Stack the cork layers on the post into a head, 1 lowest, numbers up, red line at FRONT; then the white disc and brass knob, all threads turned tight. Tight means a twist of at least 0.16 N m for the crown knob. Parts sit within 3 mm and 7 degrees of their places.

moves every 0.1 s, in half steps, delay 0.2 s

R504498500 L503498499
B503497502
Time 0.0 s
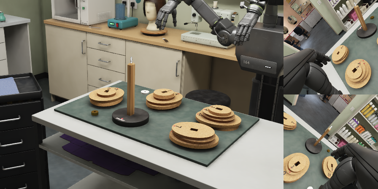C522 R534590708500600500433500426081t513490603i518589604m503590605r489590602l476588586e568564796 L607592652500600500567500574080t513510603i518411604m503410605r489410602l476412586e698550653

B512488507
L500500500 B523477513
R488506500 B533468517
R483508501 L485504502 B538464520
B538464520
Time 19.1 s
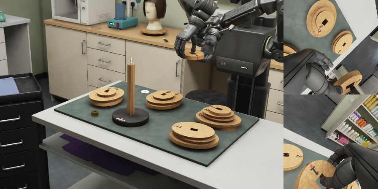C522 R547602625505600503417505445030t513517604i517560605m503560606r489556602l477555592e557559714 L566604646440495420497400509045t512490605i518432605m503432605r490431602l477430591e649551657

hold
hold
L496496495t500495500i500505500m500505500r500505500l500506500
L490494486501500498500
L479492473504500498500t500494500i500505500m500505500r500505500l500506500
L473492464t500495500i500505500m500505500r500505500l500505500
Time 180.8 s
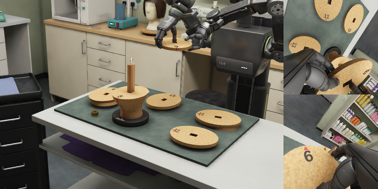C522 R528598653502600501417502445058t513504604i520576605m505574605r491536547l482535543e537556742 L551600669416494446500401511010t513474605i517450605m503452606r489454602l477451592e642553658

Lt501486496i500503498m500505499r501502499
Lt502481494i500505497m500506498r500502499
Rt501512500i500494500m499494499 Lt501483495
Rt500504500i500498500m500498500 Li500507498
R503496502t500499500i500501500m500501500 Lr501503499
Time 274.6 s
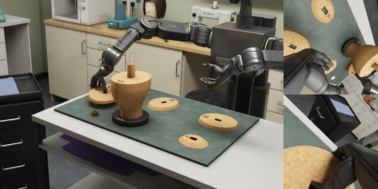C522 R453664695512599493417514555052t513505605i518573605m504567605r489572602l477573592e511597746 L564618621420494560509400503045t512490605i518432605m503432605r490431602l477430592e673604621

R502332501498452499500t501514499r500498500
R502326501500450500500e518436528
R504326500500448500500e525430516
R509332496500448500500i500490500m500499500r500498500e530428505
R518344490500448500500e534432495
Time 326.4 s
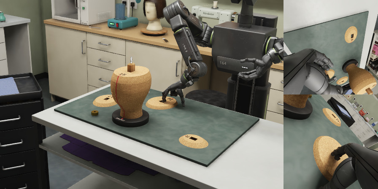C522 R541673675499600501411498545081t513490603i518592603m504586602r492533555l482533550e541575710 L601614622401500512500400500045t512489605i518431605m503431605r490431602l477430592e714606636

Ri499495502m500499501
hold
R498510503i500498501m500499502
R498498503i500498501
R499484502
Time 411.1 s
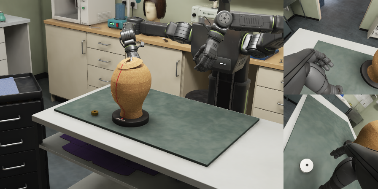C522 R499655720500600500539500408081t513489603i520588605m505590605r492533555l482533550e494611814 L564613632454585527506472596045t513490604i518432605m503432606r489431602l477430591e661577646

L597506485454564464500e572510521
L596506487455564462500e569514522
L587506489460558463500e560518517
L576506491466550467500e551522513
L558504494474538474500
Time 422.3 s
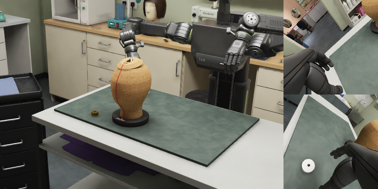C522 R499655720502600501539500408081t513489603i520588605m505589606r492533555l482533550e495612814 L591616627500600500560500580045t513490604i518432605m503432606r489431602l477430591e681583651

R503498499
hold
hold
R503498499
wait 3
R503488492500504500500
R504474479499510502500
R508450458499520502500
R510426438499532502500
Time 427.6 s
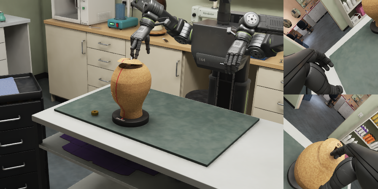C522 R502609652499600500441500420081t513489603i520588605m505588605r492533555l482533550e505568746 L592616627500600501560500580045t513490604i518432605m503432606r489431602l477430591e681583651

hold
R501500503m500501500
Rm500501500
R501502503
R502504504
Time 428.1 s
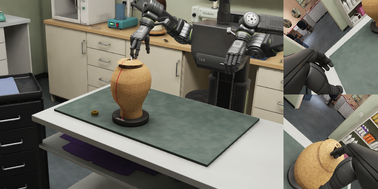C522 R502609652500600500441500420081t513489603i520588605m505590605r492533555l482533550e505568746 L592616627500600500560500580045t513490604i518432605m503432606r489431602l477430591e681583651

R502506504
R502508504
R502510504
R502512504
R502514504m501500501
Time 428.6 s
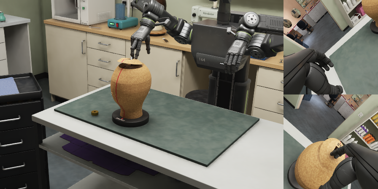C522 R503609652499600500440499420081t513489603i520588605m505591604r492533555l482533550e505568747 L592616627499600500560500580045t513490604i518432605m503432606r489431602l477430591e681583651

R502514504m501499502
R503516502m501498502
R502516501m501497502
R497500498501500498500m501495502
hold
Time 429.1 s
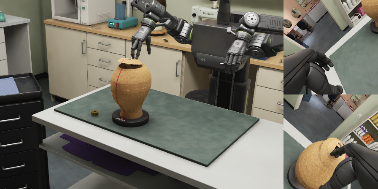C522 R503610653498600498440497420081t513489603i520588605m505594604r492533555l482533550e505568747 L592615627499600500560500580045t513490604i518432605m503432606r489431602l477430591e681583651

Rm502494503
R499502502m501495502
hold
hold
R499500502505498496500
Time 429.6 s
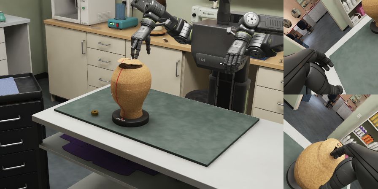C522 R503609652498600498440497420081t513489603i520588605m505590606r492533555l482533550e505568747 L592616627500600500560500580045t513490604i518432605m503432606r489431602l477430591e681583651

R499492502m501496500
R499484509502496497500
R502478520501494498500
R504484547499484497500m500502499
R508500574499474497500m499503499
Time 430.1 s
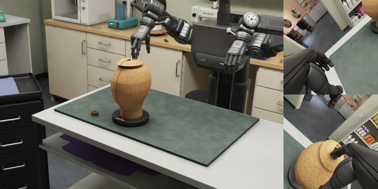C522 R502607653500600500442500418081t513489603i520588605m506586606r492533555l482533550e505568748 L592616627500600501560500580045t513490604i518432605m503432606r489431602l477430591e681583651

R510526605499460497500e448528606
R509552628499450497500e441546628
R508574642500444496500
R504588644500442496500
R499600641502440497500
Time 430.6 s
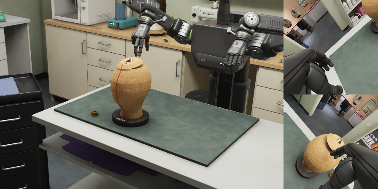C522 R504615675501600499469500405081t513489603i520588605m505589605r492533555l482533550e495574769 L592616627499600501560500580045t513490604i518432605m503432606r489431602l477430591e681583651

R495608636502440497500
R490614633502440497500
R488616632502440497500
R488616629502440497500
R487612622502442497500
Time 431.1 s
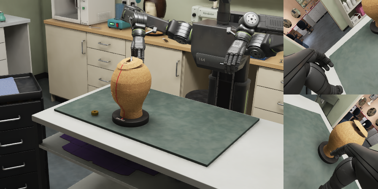C522 R502634699503600501505500400081t513489603i520588605m505589605r492533555l482533550e489596796 L592616627500600501560500580045t513490604i518432605m503432606r489431602l477430591e681583651

R491596605502450497500
R492578585502460497500
R496552556501472498500
R498530534
hold
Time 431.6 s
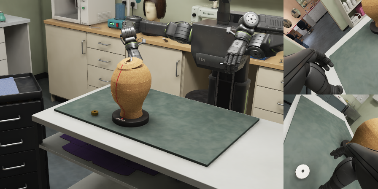C522 R500653719504600502537501407081t513489603i520588605m505589605r492533555l482533550e494611812 L591616627500600500560500580045t513490604i518432605m503432606r489431602l477430591e681583651

hold
R502500504502498501500
hold
hold
hold
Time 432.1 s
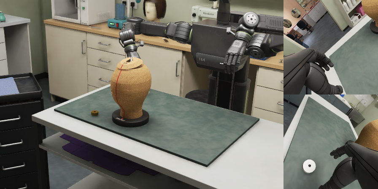C522 R499654721504600503540501408081t513489603i520588605m505589605r492533555l482533550e494612814 L591616627500600500560500580045t513490604i518432605m503432606r489431602l477430591e681583651

hold
hold
R503500499
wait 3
R503488492500506500500
R504474479500512500500
R506450457500522500500
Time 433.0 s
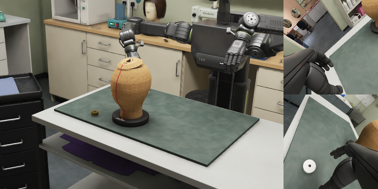C522 R500654720504600503539501408081t513489603i520588605m505589605r492533555l482533550e494611813 L591616627500600500560500580045t513490604i518432605m503432606r489431602l477430591e681583651

R510426435499532502500e479454451
R513402416499542502500e475432430
R515384401498550503500e478414415
R516374392498554503500e484400401
R516372387498556503500e495392391
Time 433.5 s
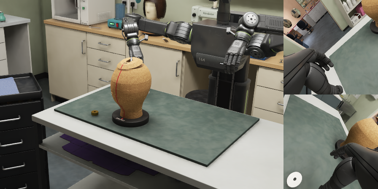C522 R501637705503600503514502401081t513489603i520588605m505589605r492533555l482533550e490602803 L591616627500600500560500580045t513490604i518432605m503432606r489431602l477430591e681583651

R517372386496558502500e508388385
R515374382496558502500e521388379
R512384375498558503500e536392371
R506398369498558503500e549400361
R500418361498558503500
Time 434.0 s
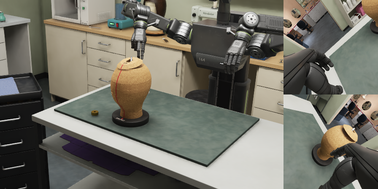C522 R504613681502600501475502403081t513489603i520588605m505589605r492533555l482533550e492580780 L592616627500600500560500580045t513490604i518432605m503432606r489431602l477430591e681583651

R495438358498554503500
R492464370498548503500
R491486390498538503500
R493504425498528503500
R494518456
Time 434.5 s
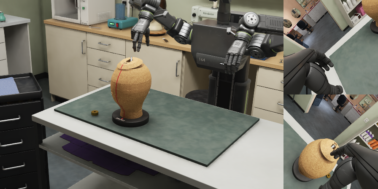C522 R503603657501600501446501416081t513489603i520588605m505589605r492533555l482533550e503568752 L592616627500600500560500580045t513490604i518432605m503432606r489431602l477430591e681583651

R494522482499508502500
R496518495
R497510501
R499506502
hold
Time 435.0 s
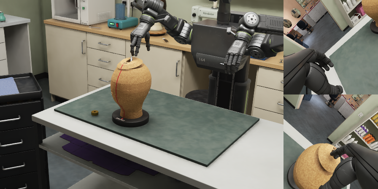C522 R502606651500600500440500420081t513489603i520588605m505589605r492533555l482533550e506568745 L592616627500600500560500580045t513490604i518432605m503432606r489431602l477430591e681583651

hold
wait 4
R500498504
R499498506
hold
hold
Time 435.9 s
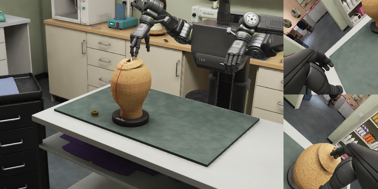C522 R502606651500600500440500420081t513489603i520588605m505589605r492533555l482533550e505569746 L592616627500600501560500580045t513490604i518432605m503432606r489431602l477430591e681583651

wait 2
R501502503e504496498
R501504503
R501508503
R501510503
R501512503
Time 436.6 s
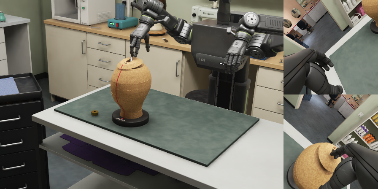C522 R502607651500600500440500420081t513489603i520588605m505589605r492533555l482533550e506568746 L592616627500600500560500580045t513490604i518432605m503432606r489431602l477430591e681583651

R501514503
R501514503
R500514504
R499498502m500502500
hold
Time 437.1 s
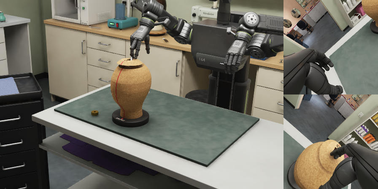C522 R502609651500600500440499420081t513489603i520588605m505588605r492533555l482533550e505569746 L592616627499600500560500580045t513490604i518432605m503432606r489431602l477430591e681583651

hold
Rm500502501
hold
hold
Rm501501500
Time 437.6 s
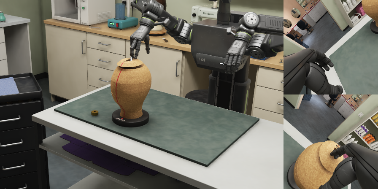C522 R502609651500600500440500420081t513489603i520588605m505590605r492533555l482533550e505569746 L592616627500600501560500580045t513490604i518432605m503432606r489431602l477430591e681583651

hold
R500504504
R501506506
R503508507
R504510505m500499500
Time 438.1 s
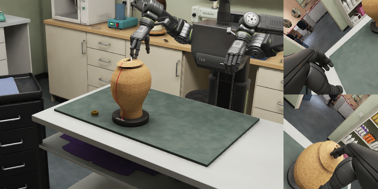C522 R502609651500600500440500420081t513489603i520588605m506591605r492533555l482533550e505569746 L592616627500600500560500580045t513490604i518432605m503432606r489431602l477430591e681583651

R502512504m500498500
R502512504
R502514504
R502514504
R502516504m500496502
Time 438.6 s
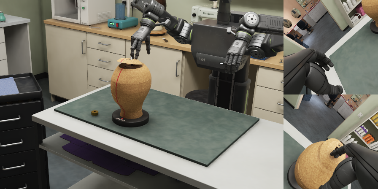C522 R503609652499600499440498420081t513489603i520588605m505592604r492533555l482533550e505569746 L592616627499600500560500580045t513490604i518432605m503432606r489431602l477430591e681583651

hold
Rm500494503
R497500501501500498500m501492503
R496502500502500497500
R496502500m501491503
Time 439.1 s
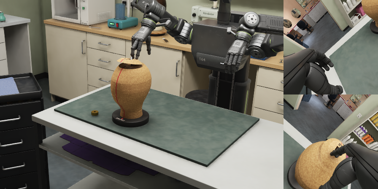C522 R503610652498600498440497420081t513489603i520588605m505594604r492533555l482533550e505569747 L592616627499600500560500580045t513490604i518432605m503432606r489431602l477430591e681583651

hold
Rm501493502
hold
R499504502505500496500
R499498502m500495501
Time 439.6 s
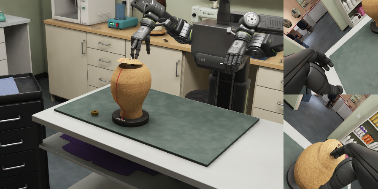C522 R503609652498600498440498420081t513489603i520588605m506589606r492533555l482533550e505569747 L592616627500600500560500580045t513490604i518432605m503432606r489431602l477430591e681583651

R498492503m500497501
R498482511502496497500m499499501
R497476527501492498500m499501500
R499480554499482497500m499504499
R499496584499470497500m500504498
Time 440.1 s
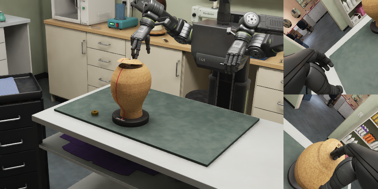C522 R502608652500600500441500419081t513489603i520588605m506585607r492533555l482533550e504569747 L592616627500600501560500580045t513490604i518432605m503432606r489431602l477430591e681583651

R495526613500458496500m500504499e443532613
R494554631500450496500m500502499
R496580639500444496500
R497596640500442496500
R500606639501440494500
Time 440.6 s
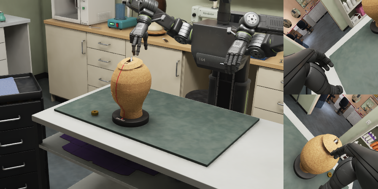C522 R501611670502600500462501408081t513489603i520588605m505589605r492533555l482533550e494576769 L592616627499600501560500580045t513490604i518432605m503432606r489431602l477430591e681583651

R501612638501440494500
R501614635503440495500
R502614633503440495500
R501612630503440495500
R501606623502444497500
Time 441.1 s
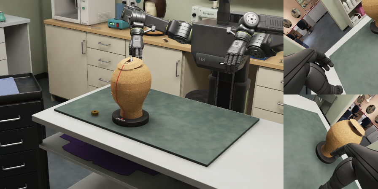C522 R501633697504600502502502400081t513489603i520588605m505589605r492533555l482533550e489597796 L592616627500600501560500580045t513490604i518432605m503432606r489431602l477430591e681583651

R501590607502450497500
R501572585502460497500
R502548558502474497500
R502528534501486498500
hold
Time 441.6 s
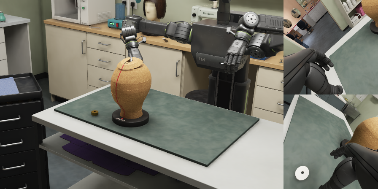C522 R500651719505600505536502407081t513489603i520588605m505589605r492533555l482533550e494610812 L591616627500600500560500580045t513490604i518432605m503432606r489431602l477430591e681583651

R502506508
hold
R502500501
hold
hold
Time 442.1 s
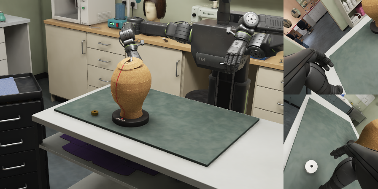C522 R500654722506600505539502408081t513489603i520588605m505589605r492533555l482533550e494611814 L591616627500600500560500580045t513490604i518432605m503432606r489431602l477430591e681583651

hold
hold
R503498499
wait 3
R502484501
R502466501
R502434501497502501500
R502402501497504501500
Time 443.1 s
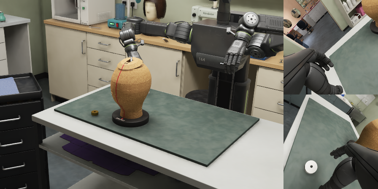C522 R500653722506600505539503408081t513489603i520588605m505589605r492533555l482533550e494611813 L591616627500600500560500580045t513490604i518432605m503432606r489431602l477430591e681583651

R502370501496508500500
R503346502496510500500
R503334502496510500500e494454480
R504330500496510500500
R499336490494510501500
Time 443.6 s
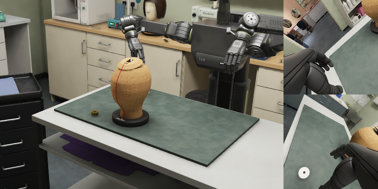C522 R500631721506600502535500406081t513489603i520588605m505589605r492533555l482533550e493607812 L591616627500600500560500580045t513490604i518432605m503432606r489431602l477430591e681583651

R497352475494510501500
R488384443493510500500
R481416413494510499500e489426423
R472450379493510500500e489426404
R464476355494510501500e493432387
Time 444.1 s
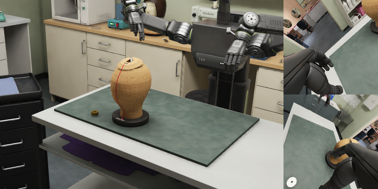C522 R499600714506600498528496404081t513489603i520588605m505589605r492533555l482533550e491593801 L592616627500600500560500580045t513490604i518432605m503432606r489431602l477430591e681583651

R461492339493510503500e495442372
R459500333493510503500e502452362
R460502331492512502500e509460354
R458502330491512504500
R458502330492512505500
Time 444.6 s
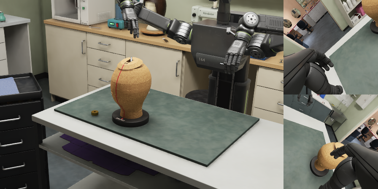C522 R492597687506600495523494403081t513489603i520588605m505589605r492533555l482533550e491581776 L591616627500600500560500580045t513490604i518432605m503432606r489431602l477430591e681583651

R460504331492512505500
R461510336492510505500
R463520347492510505500
R469540372492510505500
R476558402493510503500
